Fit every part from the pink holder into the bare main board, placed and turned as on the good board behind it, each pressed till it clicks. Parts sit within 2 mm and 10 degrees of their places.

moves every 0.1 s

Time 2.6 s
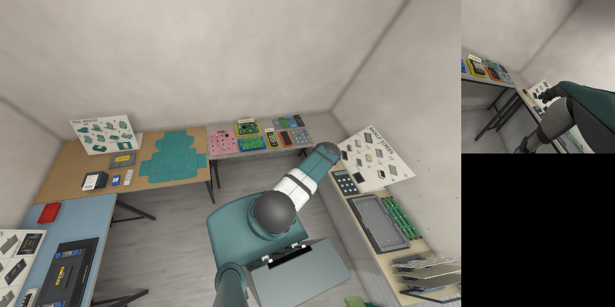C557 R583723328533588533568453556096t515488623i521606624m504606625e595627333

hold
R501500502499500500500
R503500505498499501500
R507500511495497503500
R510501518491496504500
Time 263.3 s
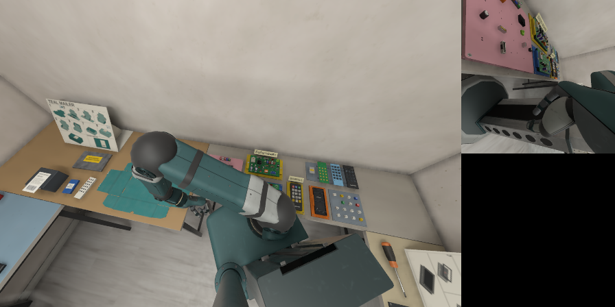C557 R466699292517586451595500532006t515532625i516561625m506544574e462569297

B481501464
B472501448
R501500500 B468502440
R501500501 B467502439
B471501446
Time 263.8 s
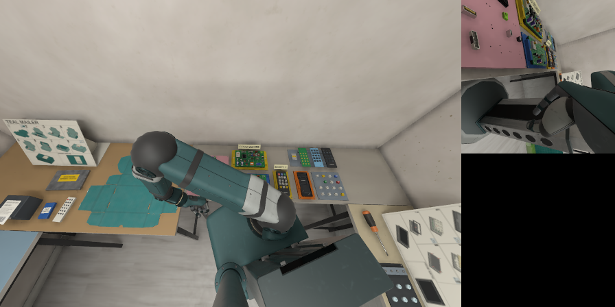C557 R467699292516586451595500532006t515532625i516561625m506544574e462569297

B478501460
R499500500 B489500477
B501500488
R499500500 B517500484
R500500501 B533499468
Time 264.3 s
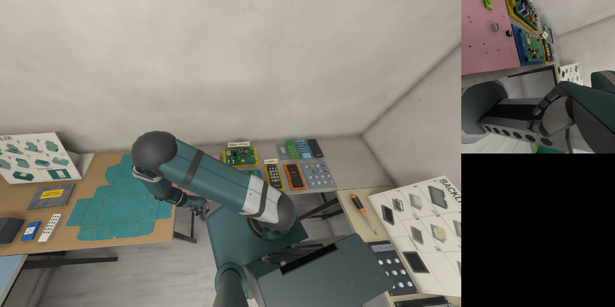C557 R466699293516586451595500532006t515532625i516561625m506544574e462569300

B546498453
B554498445
B556497444
B553498446
B543498456
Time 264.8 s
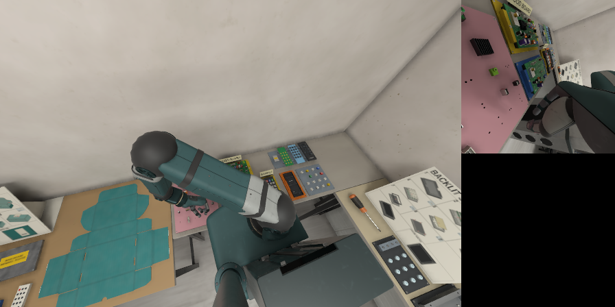C557 R467699292517586451595500532006t515532625i516561625m506544574e463569297

B530499470
B514500486
hold
hold
R500500499
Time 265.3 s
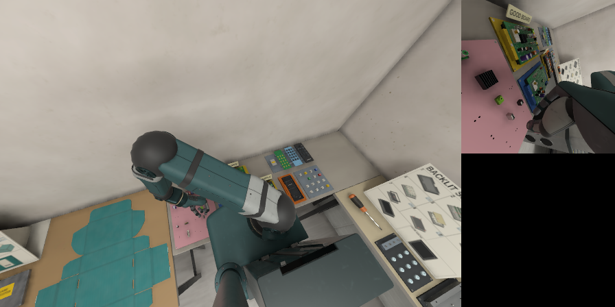C557 R467699293517586451595500532006t515532625i516561625m506544574e462569298

hold
hold
hold
hold
hold
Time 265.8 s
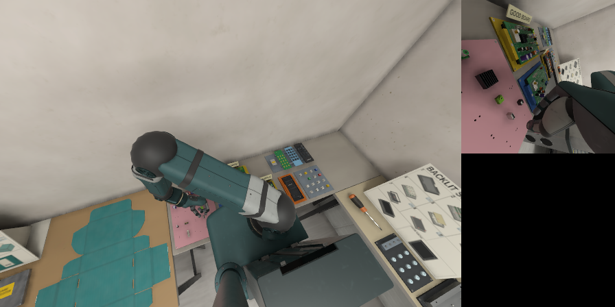C557 R467699292517586451595500532006t515532625i516561625m506544574e462569297

R499503500
R498507500499499500500
R499511500
R500514500
R500516500
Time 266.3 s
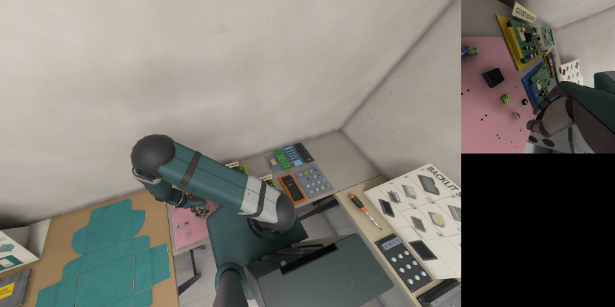C557 R466702292517585451594500533006t515532625i516561625m506544574e460573297

R500516500
R500512500
R500508500
R500504500
hold
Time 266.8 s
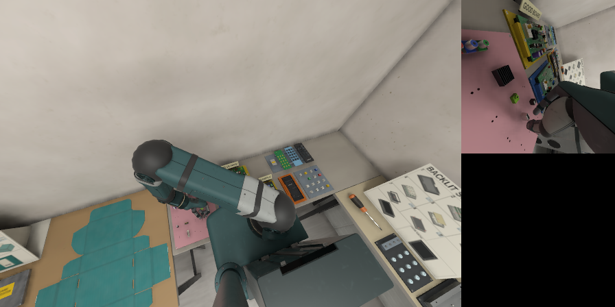C557 R466709292517585451594500533006t515532625i516561625m506544574e458578298

hold
R500504500
R500508501501501500500
R500509501
R501507500
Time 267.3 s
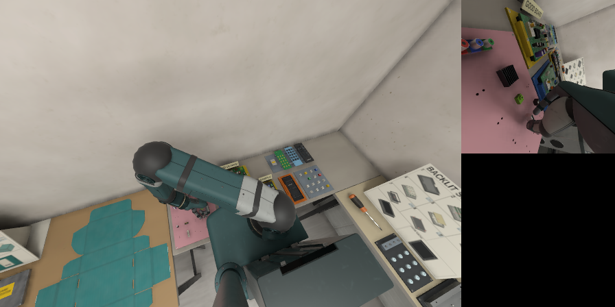C557 R466712292517586451595500532006t515532625i516561625m506544574e457580298

R501505500
R500503500
hold
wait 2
Rt500506500i500495500
hold
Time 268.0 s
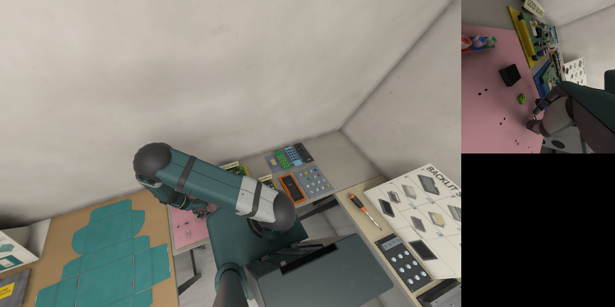C557 R466713292517586451595500532005t515533625i515561626m506544574e456582299

Rt500506500i500495500
Rt500506500i501494500
Rt500502499i500498499
Rt501505498i501494498m500500499
Rt501507497i501493497m500500497
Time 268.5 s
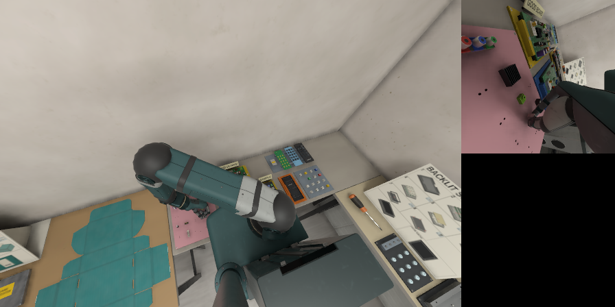C557 R466713292517586451595500532000t515537625i516557626m506544574e456582299

Rt501508498
Ri501493498m500500497
Rm500500497
Rm500500497
R500499500
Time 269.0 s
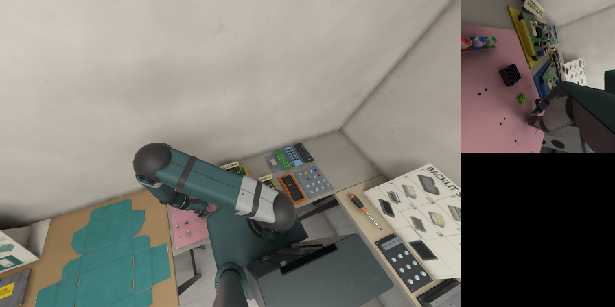C557 R466713292517586451595500532000t515538625i516556626m507544569e456582299

R500497500m500500497
R500496500
R500492500
R500487500m500500497
R501480501
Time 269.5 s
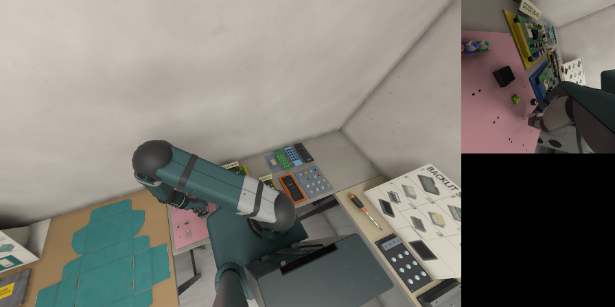C557 R466709292517586451595500532000t515538625i516556626m507544566e458578298

R503474504500502500500
R509476512500506500500
R517483523500511500500
R529491534499518500500
R542497542499524499500
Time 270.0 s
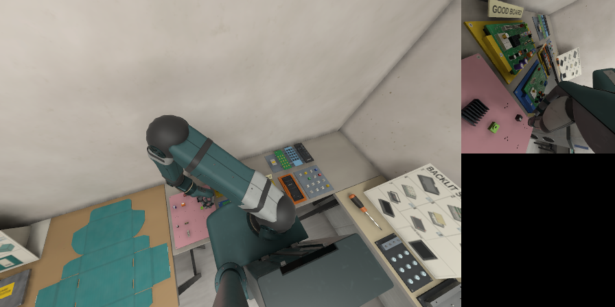C557 R475699304506586448599501512000t515538625i516556626m507544564e467569308

R553499542500529499500
R560500537501532499500
R565500528501534499500
R566501518501534499500
R564501508501534499500
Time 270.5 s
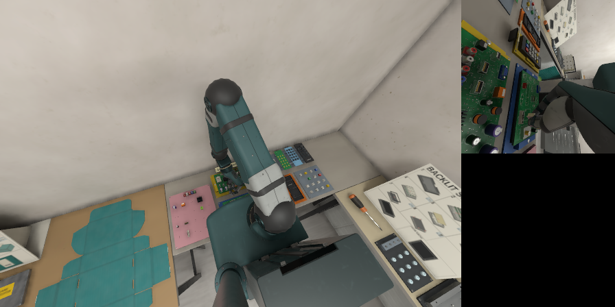C557 R507700320475585454588500452000t515538625i516556626m507544564e497566338

R560500499500533499500
R551500492500530499500
R540500489500525499500
R527500489500519499500
R516500491500512499500
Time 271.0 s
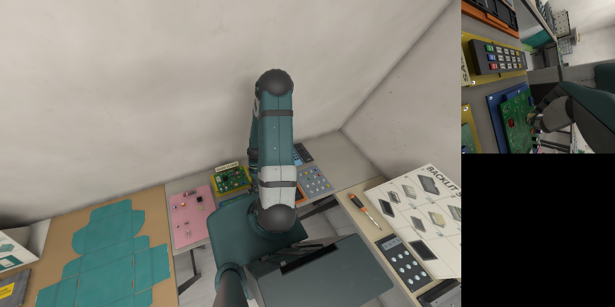C557 R529699317457585470557500418000t515538625i516556626m507544564e531565347

R508501495500506499500
R502500498500502499500
hold
hold
hold
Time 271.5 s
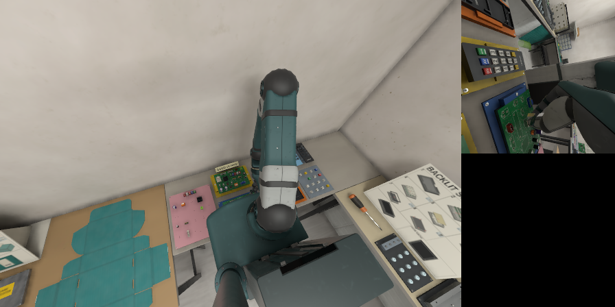C557 R530699316456585472554500416000t515538625i516556626m507544564e534564347

B499500505
B497500519
B495500538
B493500551
B493500553
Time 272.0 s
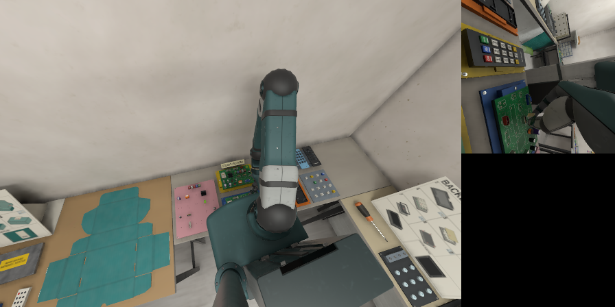C557 R530699316457585472554500416000t515538625i516556626m507544564e536564347

R500500500 B494500544
B496500525
hold
hold
hold
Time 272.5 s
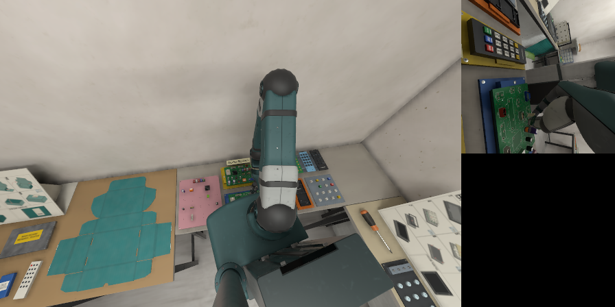C557 R530700316457585471555500416000t515538625i516556626m507544564e534564347

hold
hold
hold
R504500499500503500500
R508500497500506500500
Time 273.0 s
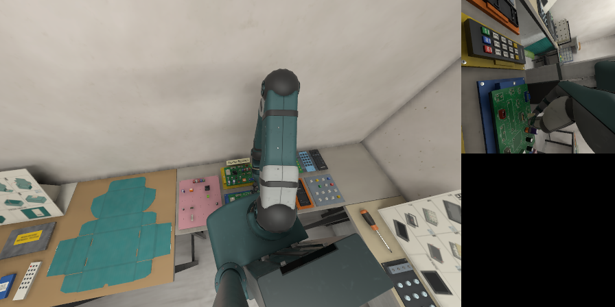C557 R531699316456585473552500415000t515538625i516556626m507544564e535564347

R516500494500512500500
R522500492500517500500
R526500488500521500500
R525501486500522499500
R518506487500518499500
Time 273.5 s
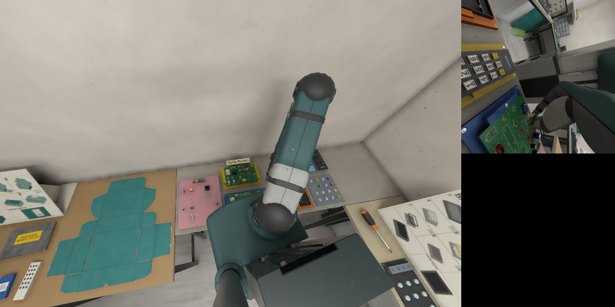C557 R543700311449585489521500402000t515538625i516556626m507544564e557565343

R511512491500512499500
R505517495500506500500
R502518498
R500516500
R500512500500500499500
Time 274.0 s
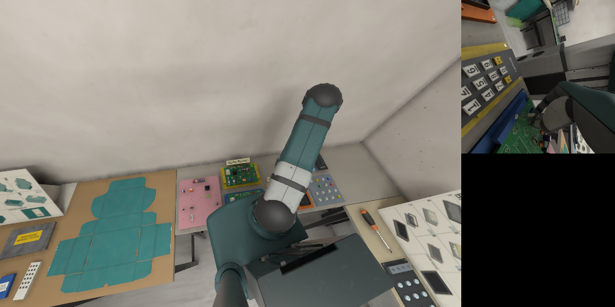C557 R545708309448585493513500401000t515538625i516556626m507544564e567573344

R500506500
hold
hold
R500501500
R500502499
R500503499
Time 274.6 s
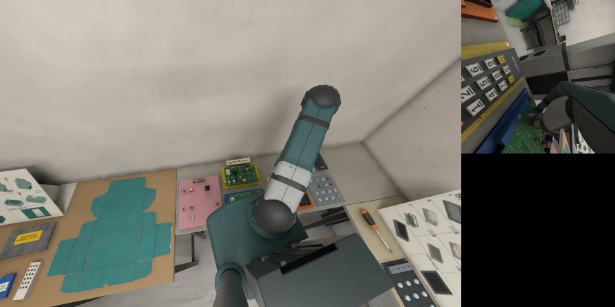C557 R545710309449586493512500401000t515538625i516556626m507544564e567575345

hold
R500502500
R500502500
hold
hold
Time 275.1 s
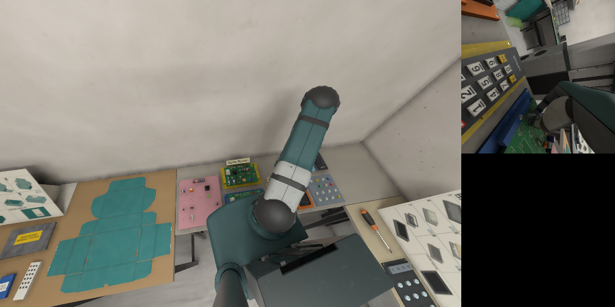C557 R545711309449586493513500401000t515538625i516556626m507544564e567576345

Rt501505498i501494498
Rt500502499i500498499
Rt500499500i500501500
Rt500497500i500503500
Rt500495500i499505500
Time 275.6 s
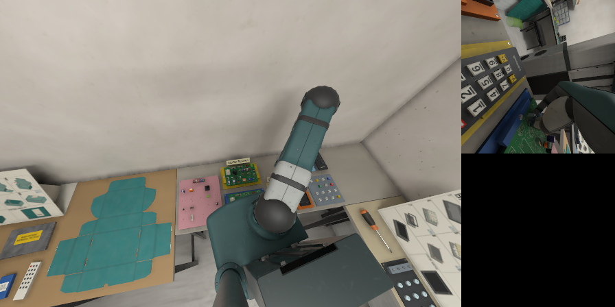C557 R545711309449586493513500401000t515536625i516558626m507544564e567576345

Rt500495500i499505500m500499504
Rt500497500i499503500m500500504
Rm500500504
Ri500499500m500500502
R500496500m500500502
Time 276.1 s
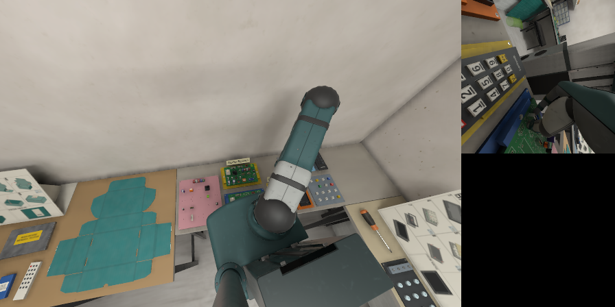C557 R545711309449586493513500401005t515532625i515562626m507543568e567576345

R500493500m500500502
R500491499m500500502
R500491499500501500500m500500502
Rm499500502
R500498500m499500502
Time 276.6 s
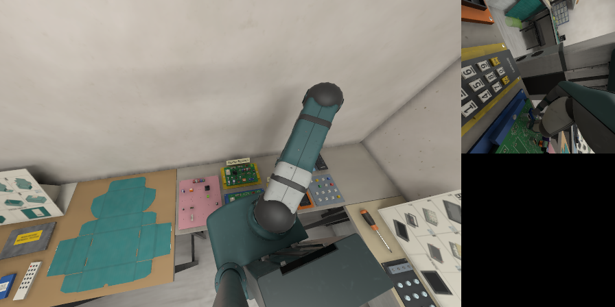C557 R545707309449586494512500401005t515532625i515561626m507543571e567572343

R500500500m500500502
Rm500500502
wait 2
Rt500506500i501494500
hold
Rt500506500i501493500
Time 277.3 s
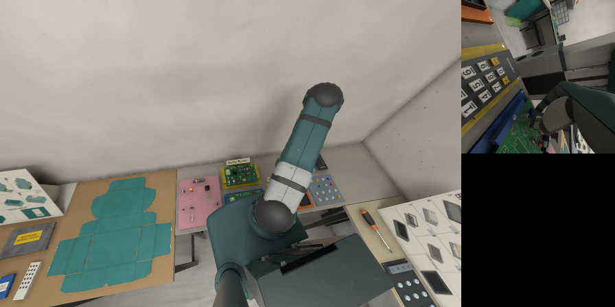C557 R545707308449586494512500401000t515537625i516556626m506543574e567572343

Rt500506499i501493499
R500502500t500505500
R500504500t500504499i500495499
R500504500t501512496i502488496m500500498
R499504500t501505498i501494498m500500497
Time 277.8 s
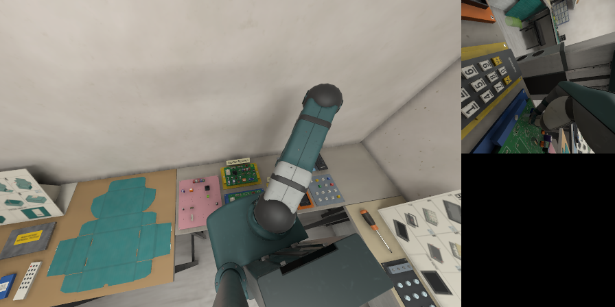C557 R545708308449586494512500401000t515541624i517551626m506543573e567573344

R499504500t501512496i502487495m500500497
R500505501t503521491i504479490m500500497
R500505501500500500500t503526488i505474487m500500497
R500505501m500500497
R500505501m500500497
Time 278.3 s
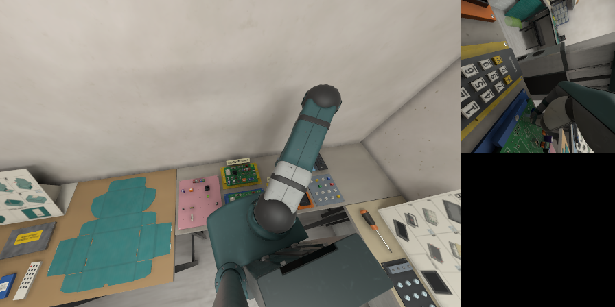C557 R545709308449586493512499401000t513543623i517551625m506543568e567574345

R500505501t505521491i505477489m500500497
Rt504516494i503482492m500500497
R500505502t503511496i502487495m500501498
Rt503506498i501492497m500501500
Rt503505499m500500503
hold
R500500500500500500500t503503499i501492497m500500503
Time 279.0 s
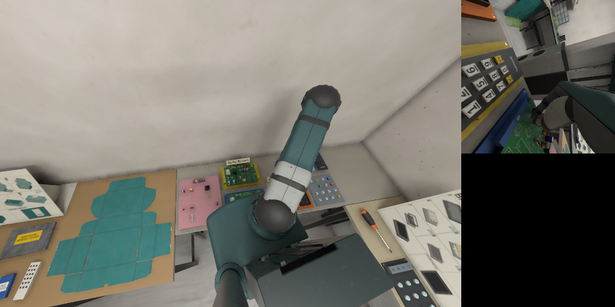C557 R545709308449586493512499401000t512544623i516554626m506544567e567574345

R500500501t503497500i500498499m500500504
Rt503491501i500505500m500500505
Rt502490501i499507499m500500505
R500500501501500500500t502489501i499507499m500500502
R500498500t502491501i499504500m500500502
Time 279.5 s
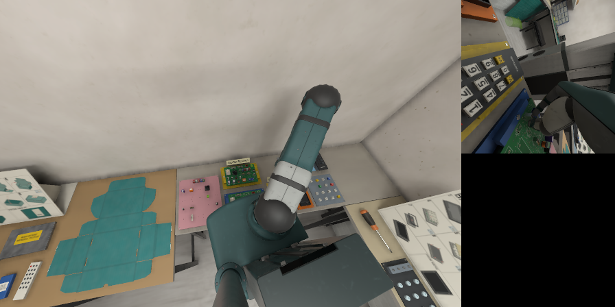C557 R545709309449586493512500401002t515535624i516559625m506544573e567574344

R500493499t501497500
R500489500t501500500
R499486502500499500500t500502500
R497485504500497499500
R494488509500494499500
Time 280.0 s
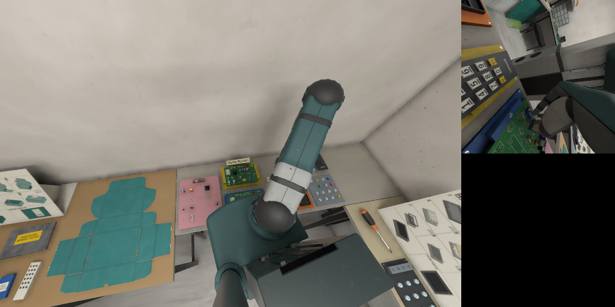C557 R544703309450586493514500401005t516532624i515561626m506544574e564568342

R490494515500489498500
R483498523500484497500
R474499528500480496500
R465500529501476496500
R458500527502475497500
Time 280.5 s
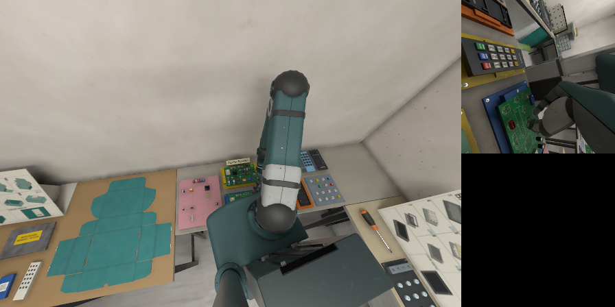C557 R533702321460589479544499410004t515533624i515561626m506544574e538566347

R452500523503474497500
R446500518503474497500
R441500511503474497500
R438500504503475498500
R436500496504475498500
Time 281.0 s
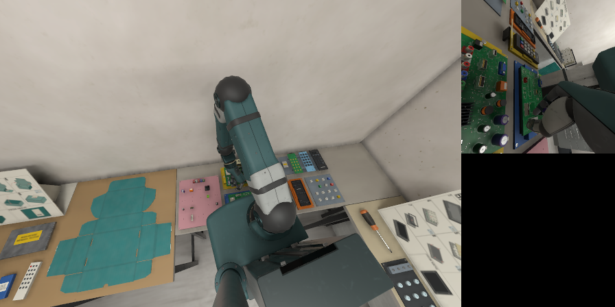C557 R504702328479593468581498441004t515533624i515561626m506544574e499566340

R434500487504475499500
R434500477504474500500
R435500468504474500500
R438500460504475500500
R443501453503476501500
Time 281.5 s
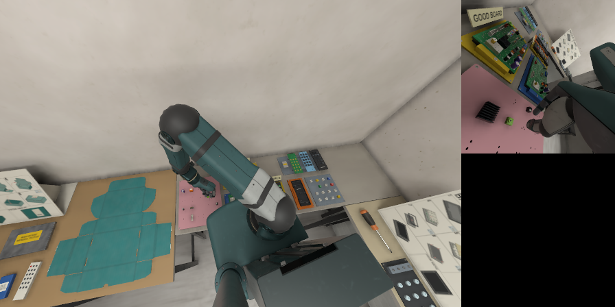C557 R469702313497595470599498485004t515533624i515561626m506544574e470569314

R452501452503478501500
R463500456502482501500
R476503467501487502500
R487508480500492502500
R493513492500496501500
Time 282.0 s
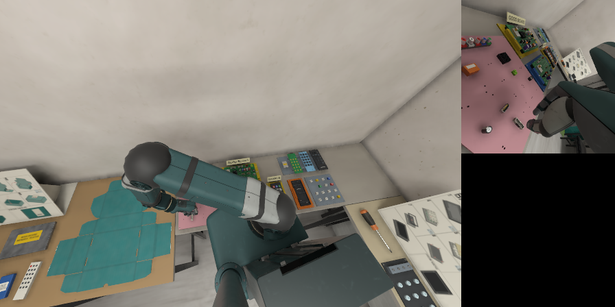C557 R452703293504597475599499514004t515533624i515561626m506544574e459572291

R498517499
R500517501
R501513501
R500508501
hold
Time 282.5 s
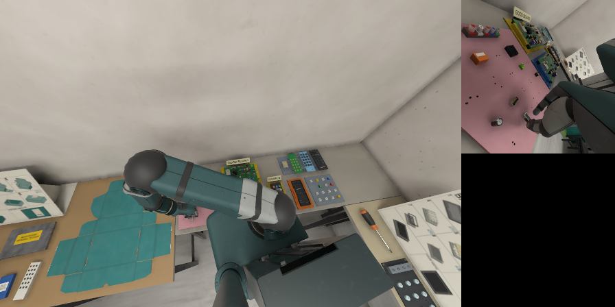C557 R451710292504597474599500516004t515533624i515561626m506544574e456578291

hold
hold
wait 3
R501500501
hold
hold
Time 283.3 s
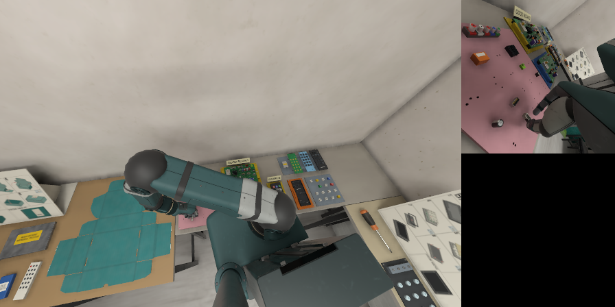C557 R451711292504597474599500515004t515533624i515561626m506544574e456578291

hold
R499502499t500499500i500501500
R499505499
R500506499
R500506500
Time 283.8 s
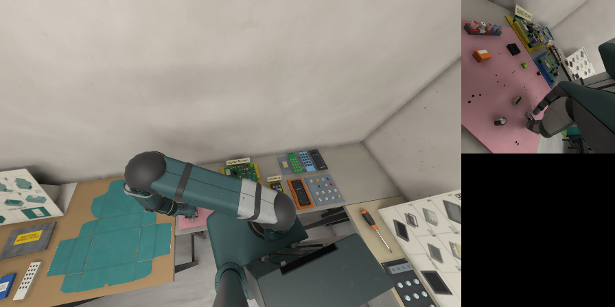C557 R450713292504597474599500516006t515532624i515562626m506544575e455580291

R500504500
R500502500
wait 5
Rt500505500i501494500
hold
Rt500505500i501493500
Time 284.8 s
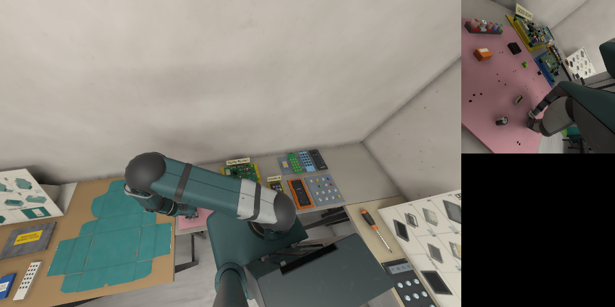C557 R450713292504597475599500516001t515535625i516558626m506544575e455581291

R500500500t500505500i501493500
Rt500502500
Rt500504499i501494498m500500498
Rt500504498i500495498m500500497
Ri500496498
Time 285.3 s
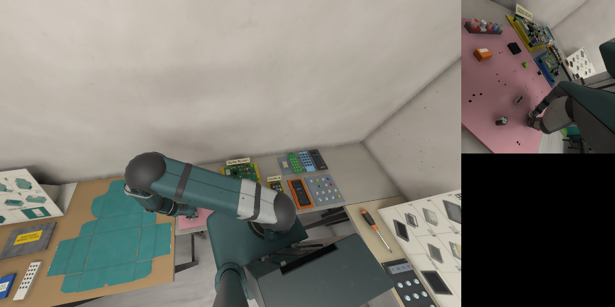C557 R450713292504597475599500516000t515536625i516555626m506544573e455580291

Rm500500497
R500498500m500500497
R500497500
R500496500
R501493500
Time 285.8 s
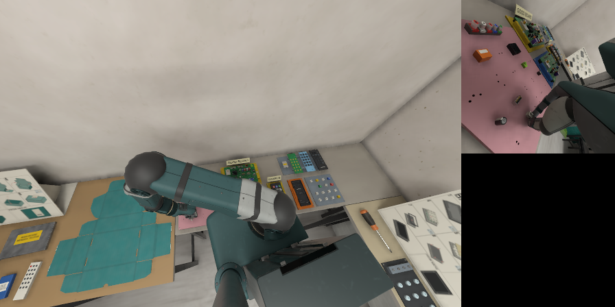C557 R450712292504597475599500516000t515537624i516555626m506544569e455580291

R501488500
R500481500
R499474500500499501500
R497475499498497503500
R493481499495493505500
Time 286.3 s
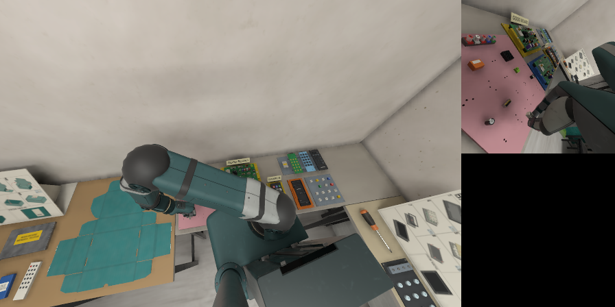C557 R450702291502596474598502517000t515537624i516555626m506544569e460571290

R488490499492488508500
R483496500489483511500
R480500500487478513500
R477501500487474516500
R475501500488472517500
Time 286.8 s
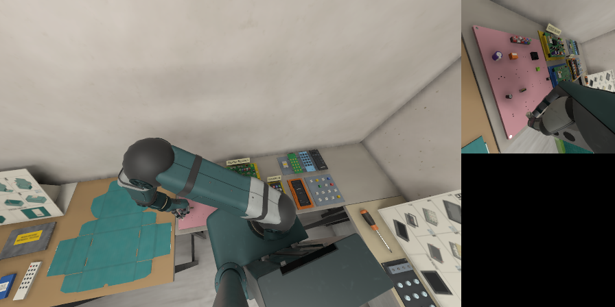C557 R440700290495589454584528546000t515537624i516555626m506544569e463566290

R475500500489471517500
R474500501491471516500
R474500502493471516500
R474500503494470516500
R475500504496469516500
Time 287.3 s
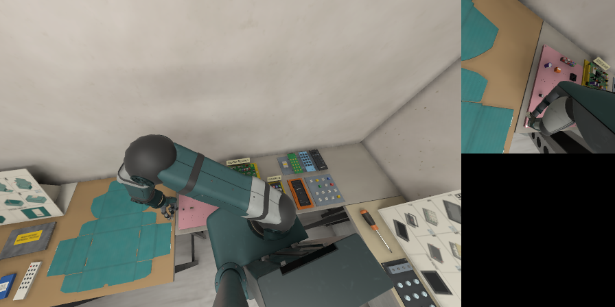C557 R426699290500579439538556573000t515537624i516555626m506544569e464565291

R474500505497468516500
R474500506499468515500t501504499m500500499
R475499507501469515500
R476499507503469515500
R476499508505468514500
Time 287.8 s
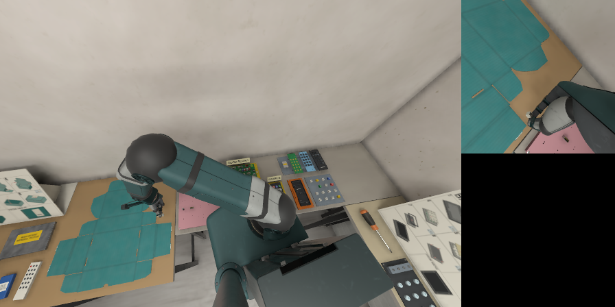C557 R413699294514581443475559577000t515537624i516555626m506544568e463566292

R476499509506469514500
R476499511508469513500
R477499511510469513500
R478499512511470513500
R479499513513470512500
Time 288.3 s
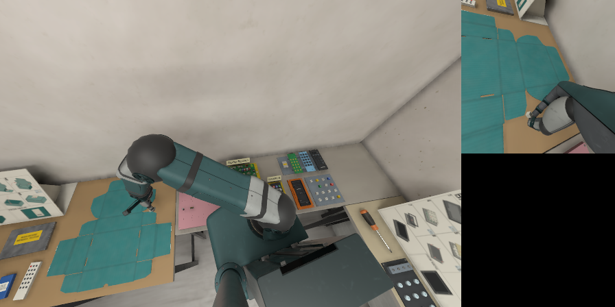C557 R401699300521592468424536554000t515537624i516555626m506544568e462568293

R480499514515471511500
R480499515516471511500
R480499515517472511500
R481499515518474510500
R484500514518477509500
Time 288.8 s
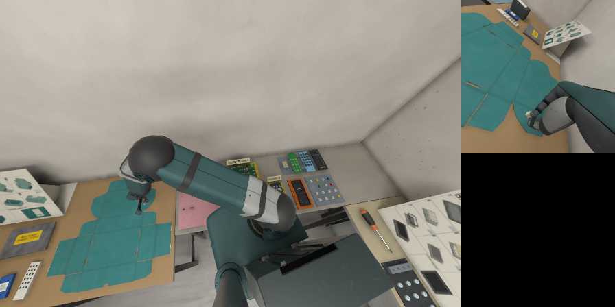C557 R389699310510599506401509514000t515537624i516555626m506544568e461570295

R487500512516481507500
R491500509512486505500
R494500506508491504500
R497500503504496502500
R499500501502498501500
